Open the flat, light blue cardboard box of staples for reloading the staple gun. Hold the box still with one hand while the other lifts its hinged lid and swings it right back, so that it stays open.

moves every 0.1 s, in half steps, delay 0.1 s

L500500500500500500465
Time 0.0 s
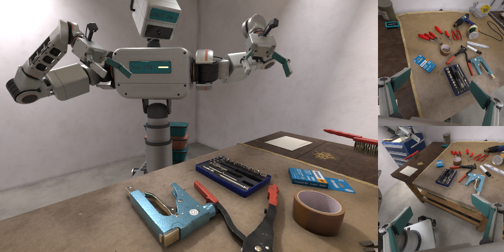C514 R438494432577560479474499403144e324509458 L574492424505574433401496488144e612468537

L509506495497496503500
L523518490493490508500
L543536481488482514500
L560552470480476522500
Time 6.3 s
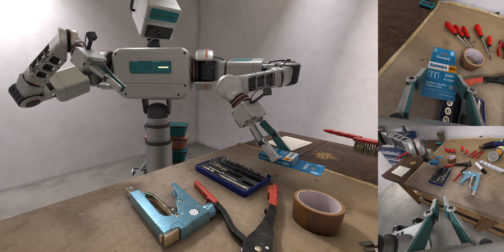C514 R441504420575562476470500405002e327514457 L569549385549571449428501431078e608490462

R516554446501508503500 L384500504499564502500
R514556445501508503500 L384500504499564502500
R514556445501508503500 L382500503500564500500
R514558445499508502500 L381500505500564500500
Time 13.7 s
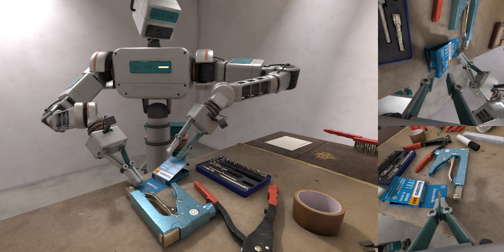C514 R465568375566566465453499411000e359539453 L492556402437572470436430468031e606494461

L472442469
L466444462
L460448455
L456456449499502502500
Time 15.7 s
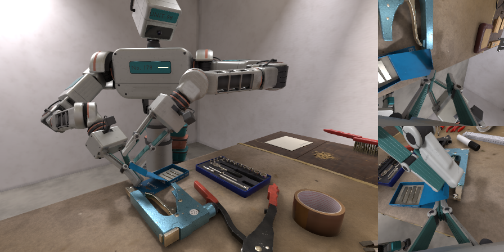C514 R465568375567566465454499411000e359539453 L465547372436571470436430470030e581493432

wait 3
L501502498
hold
hold
R500506500 L513486505
R497498501 L530466512
R489486506 L550438521
R475472514 L561426530498502499540
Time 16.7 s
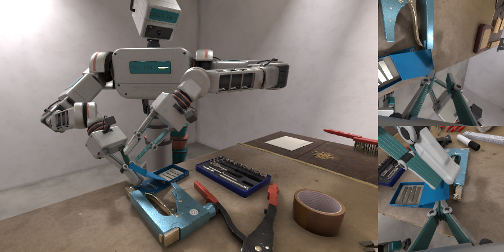C514 R465568375566566465454500411000e359539453 L467545372437571470436430469030e582493433

R458452524 L561442536487512488540
R444436531500500500540 L556470538474524479540
R429424536500500500540 L548508537463536470540e534486533
R421416539500500500540e425468519 L539530536456542465540
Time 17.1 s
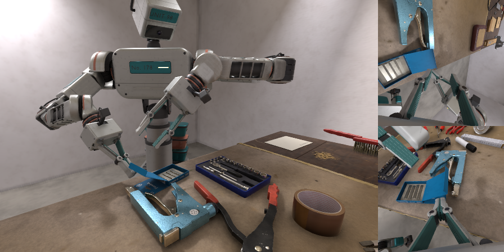C514 R459561379566566465453500412000e352536454 L477535378438572468431431478064e591487440

R423420540502500501540 L533544535455544462535
R431428537502500501540 L531548534453544461500
R446444527502498501540 L531548534453544461500
R460460523501498498540 L532546533453544461500
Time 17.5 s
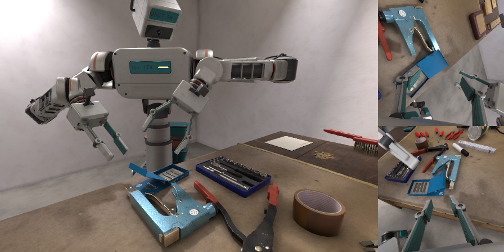C514 R446548385566567464453499412054e340531457 L484541384446575463417447514105e595488445

R477476514501498498527 L531546534453544461500
L530546532454542464500
L526542530459538468500
L524536527464534472500
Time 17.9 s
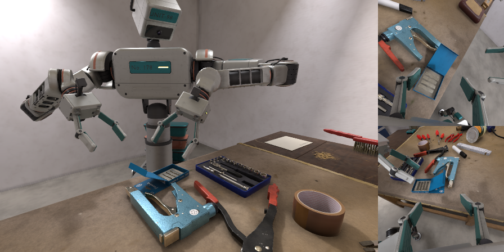C514 R441542388566566465453500411100e335528459 L489548389452575455416475547105e599491449

L518528520472526478500
L514520514479520483500
hold
L504506506
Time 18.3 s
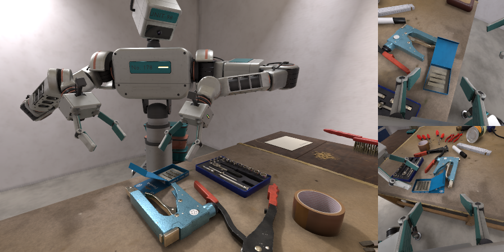C514 R441542388566566465454500411100e335528459 L493553393454573449423497564105e602493453

L501502503499502497500
hold
L500500500500500500500
hold
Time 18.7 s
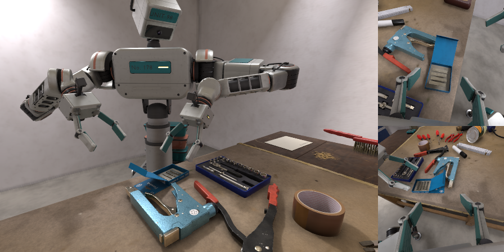C514 R441542388566566465454500411100e335528459 L493554394455573449425500566105e602494453

hold
L491522490500500500496
L482542480500500500490
L479556476
L481554479
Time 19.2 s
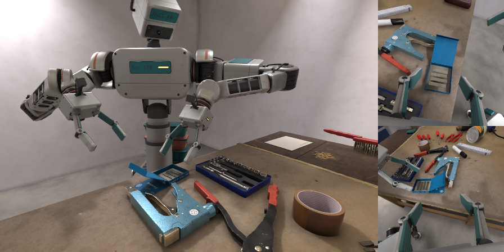C514 R441542388566566465454500411100e335528459 L492557392455573449425500566095e601495452

R500500500 L486548486
L491540490
L495528496
L499514497
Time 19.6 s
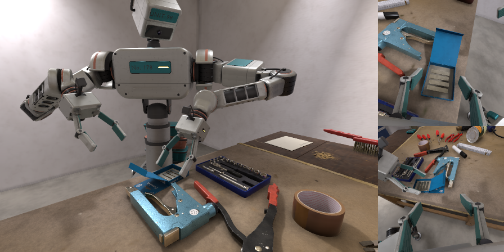C514 R441542388566566465454500411100e335528459 L489566389455573449425500566095e597500448

hold
L500500500500500500480
hold
hold
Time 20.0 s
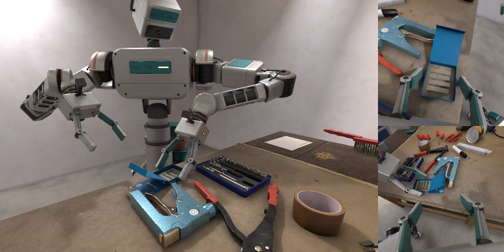C514 R441542388566566465454500411100e335528459 L489567389455573449425500566095e597501448

L500500500
hold
hold
L500500500
L500494500
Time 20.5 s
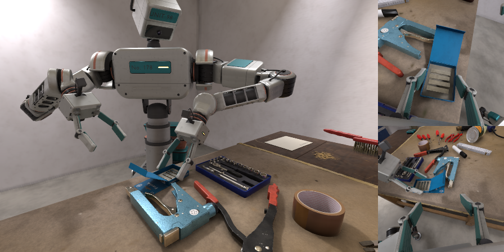C514 R441542388566566465454500411100e335528459 L489567389455573449425500566077e597501448

L500484500
L500466500
L500456500
L500464500
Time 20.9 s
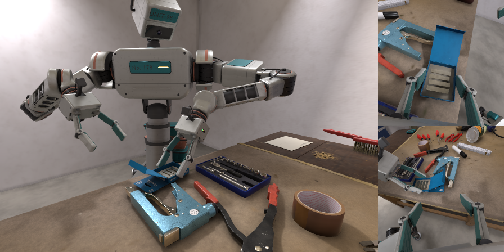C514 R441542388566566465454500411100e335528459 L489564389455573449425500566077e597500448

L500480500
hold
hold
hold
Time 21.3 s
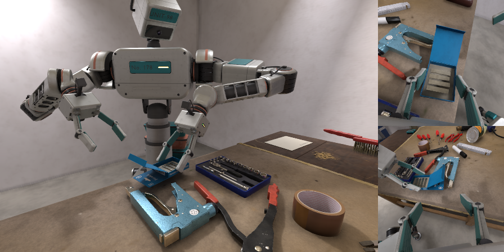C514 R441542388566566465454500411100e335528459 L489560389455573449425500566077e597497448

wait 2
L503480499
L507460499500496500500
L527442498500486500500
L549442496500474500500
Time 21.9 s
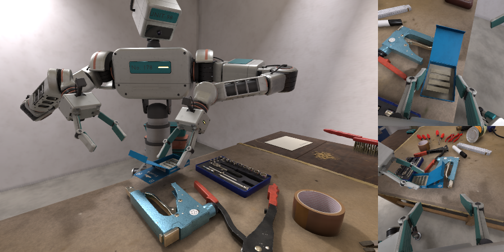C514 R441542388566566465454500411100e335528459 L490556389455573448424500565077e598496449

L578460495500458500500e526474530
L598478493500448500500
L609494493500442500500
L615498493500438500500
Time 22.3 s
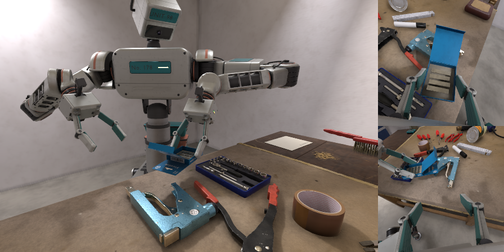C514 R441542388567566465454500411100e335529459 L503550388469573439411500545077e602492453

L617500494500436500500
L617500494501436498500
L617500494501436498500
L619500495501436498500
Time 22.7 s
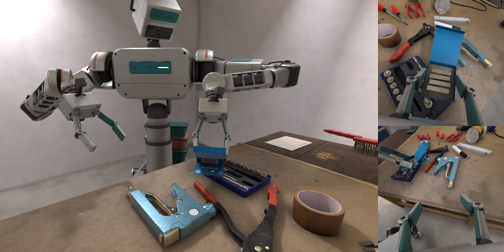C514 R441542388566566465454500411100e335529459 L523550387493573432400499510077e606492459

L619500495501436498500
L619500495499436497500
L619500495499436497500
L619502495501436498500e503490503
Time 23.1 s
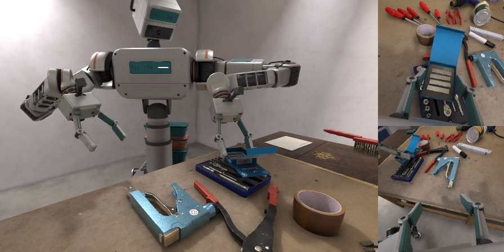C514 R441542388566566465454500411100e335528459 L543550386518573434404500473077e608491462

L619502495500436500500
L618500497500436500500
L617502498501436498500
L616500498501438498500
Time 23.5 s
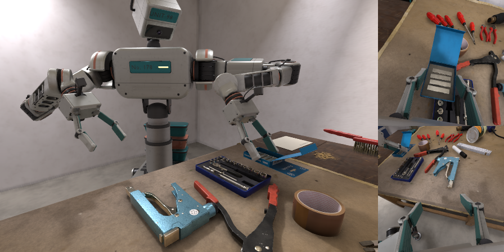C514 R441542388566566465454500411100e335528459 L563550385541573445420499440077e608490463

L616500498501438498500
L616502498501438498500
L611512498501438498500
L600526498500444500500
